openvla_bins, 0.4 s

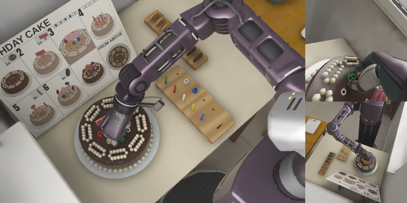R -90 101 914, -3 43 90, -55 75 -37, 9, tips 13 24 104, 13 56 105, 5 36 61, -9 34 55, -18 32 49. Base. Camera 991, -1 -40 -92

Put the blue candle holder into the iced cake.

141 110 114 128 129 130 36 128 128 128 128 128 128 128 129 128 128 128 128 128 128 129 128 128 128
